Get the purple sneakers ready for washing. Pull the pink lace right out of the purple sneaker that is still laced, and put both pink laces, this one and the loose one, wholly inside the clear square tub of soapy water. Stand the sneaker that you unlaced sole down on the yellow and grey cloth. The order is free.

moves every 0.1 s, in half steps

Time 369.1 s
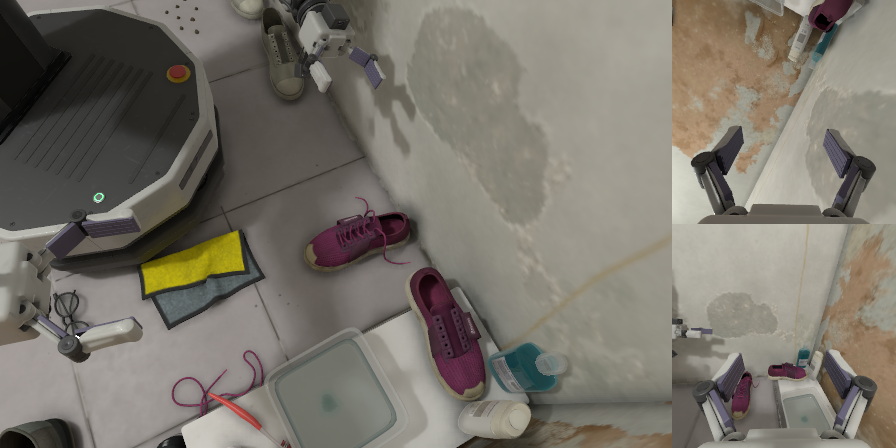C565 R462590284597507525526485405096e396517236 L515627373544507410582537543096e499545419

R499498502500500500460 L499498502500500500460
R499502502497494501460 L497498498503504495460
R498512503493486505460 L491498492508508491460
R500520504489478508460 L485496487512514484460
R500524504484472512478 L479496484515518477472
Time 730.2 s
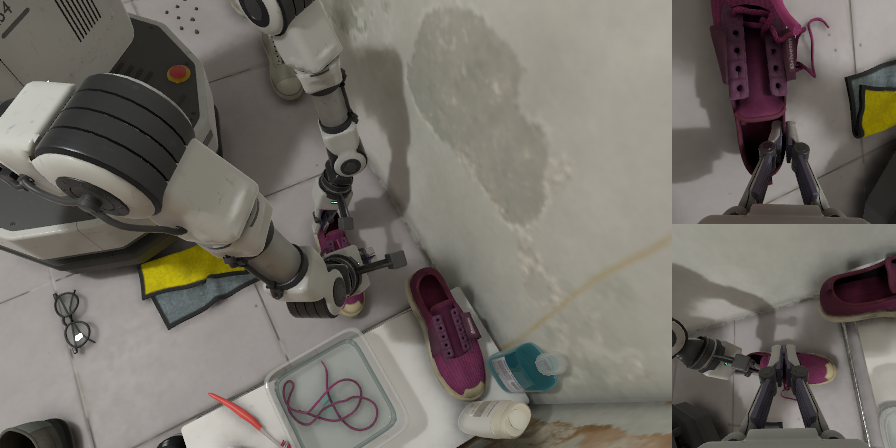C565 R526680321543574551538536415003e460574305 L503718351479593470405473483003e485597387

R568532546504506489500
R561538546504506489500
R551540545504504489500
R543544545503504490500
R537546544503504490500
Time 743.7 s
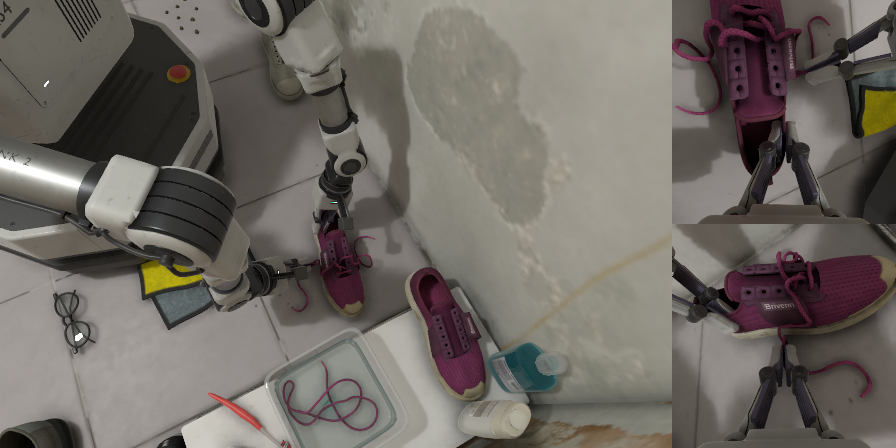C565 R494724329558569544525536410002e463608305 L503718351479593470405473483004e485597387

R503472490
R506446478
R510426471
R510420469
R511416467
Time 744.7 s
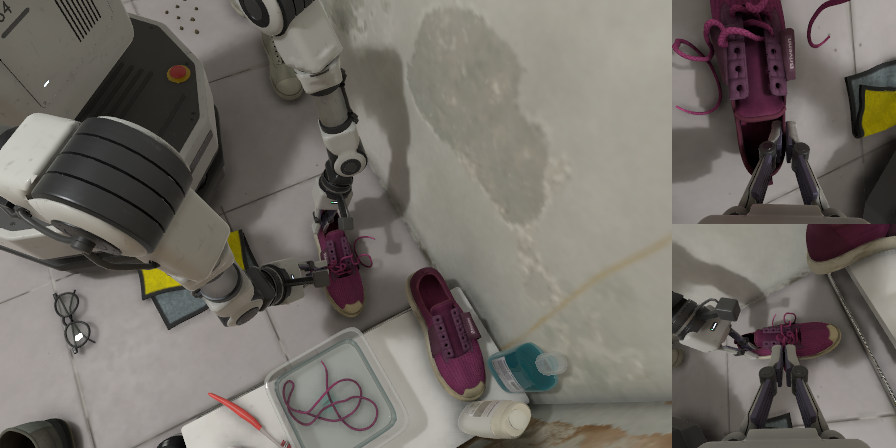C565 R505691317558569544525536410002e459576298 L503718351479593470405473483003e485597387

R584448502
R588456506
R587468512
R581482518
R572502527
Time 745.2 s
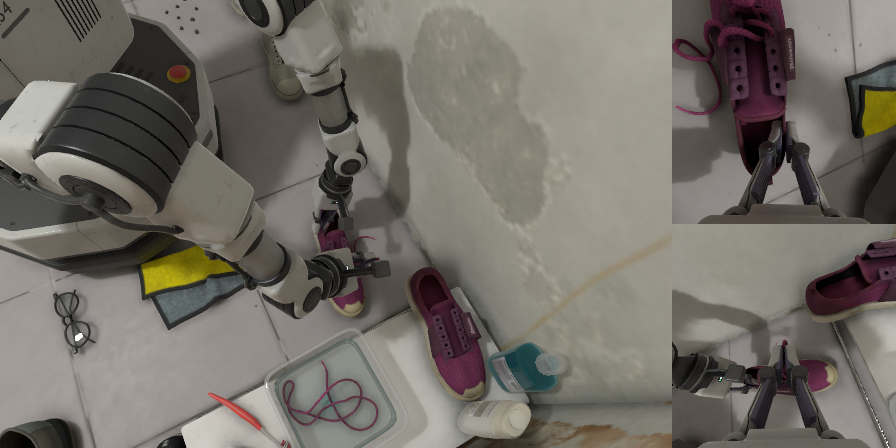C565 R527682320557569544525536410002e461574306 L503718351479593470405473483003e485597387

R563518531
R554530535
R548536536
R545540539
R543540538
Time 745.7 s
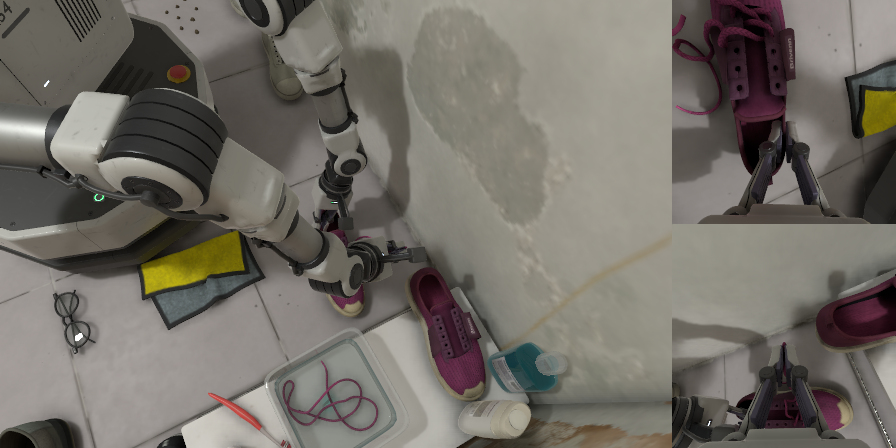C565 R541689328558569544525536410002e465587313 L503718351479593470405473483003e485597387

R539536533
R533530528
R518516517
R505506507
hold
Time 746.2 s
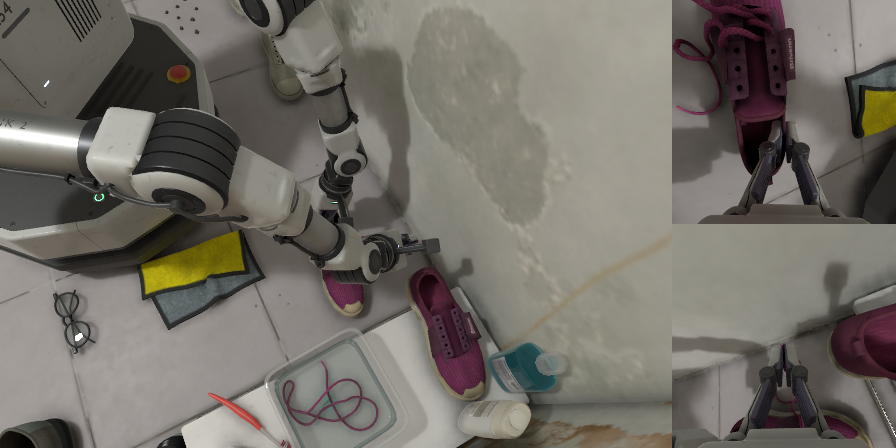C565 R548695334558569544525536410002e466597317 L503718351479593470405473483003e485597387

hold
hold
hold
R496500500
hold
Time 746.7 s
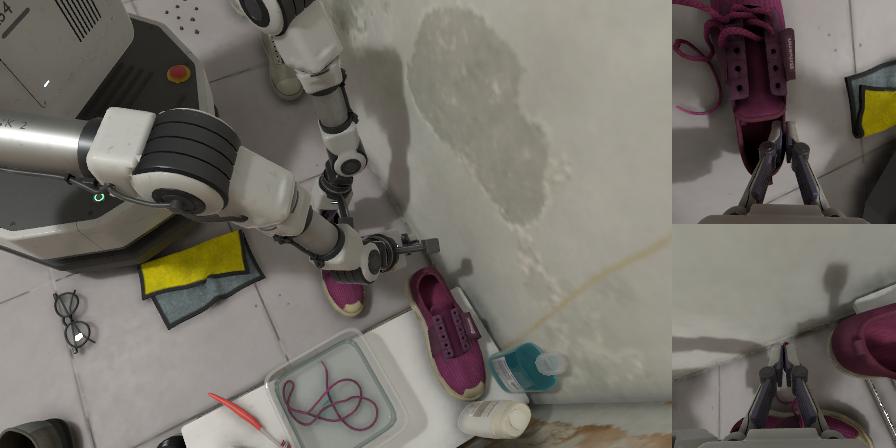C565 R548695334558569544525536410002e466597317 L503718351479593470405473483003e485597387

hold
hold
hold
hold
hold
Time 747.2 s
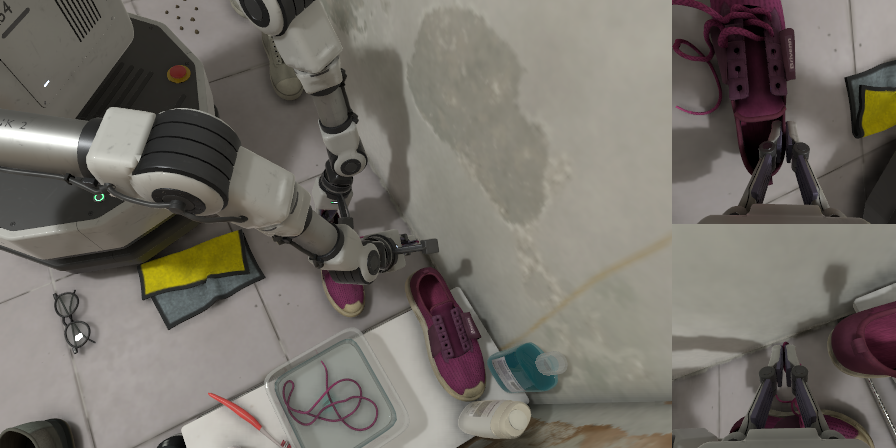C565 R548695334558569544525536410002e466597317 L503718351479593470405473483003e485597387

hold
hold
hold
hold
hold
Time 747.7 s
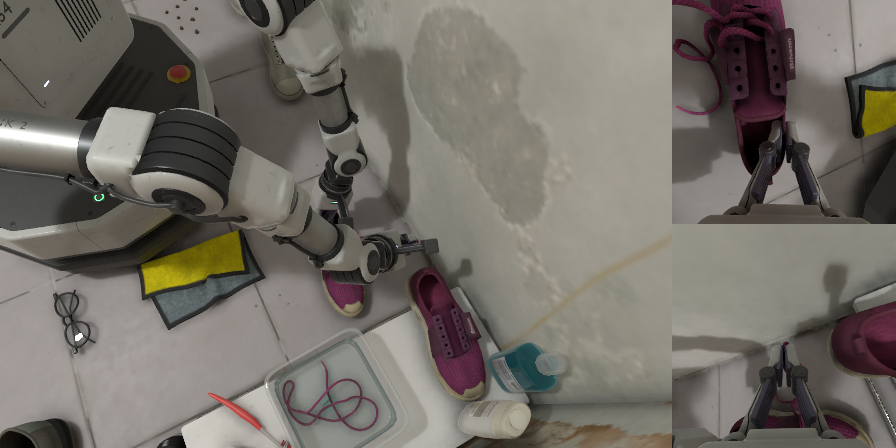C565 R548695334558569544525536410002e466597316 L503718351479593470405473483003e485597387

hold
hold
hold
hold
hold
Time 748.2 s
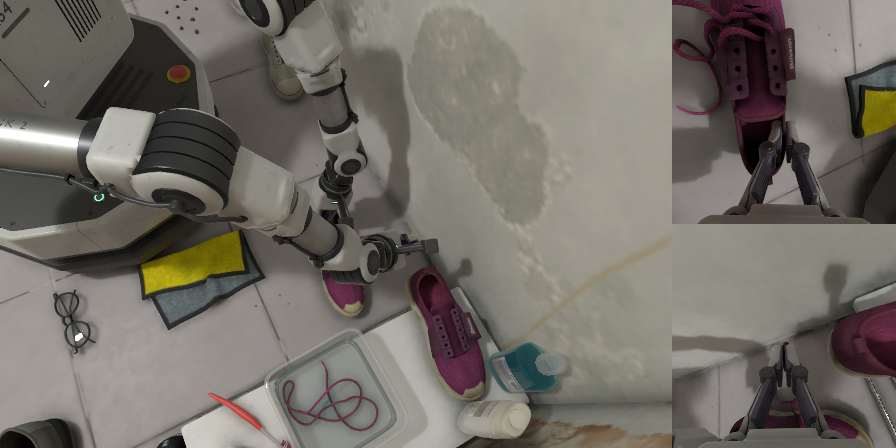C565 R548695334558569544525536410002e466597316 L503718351479593470405473483003e485597387

hold
hold
hold
hold
hold
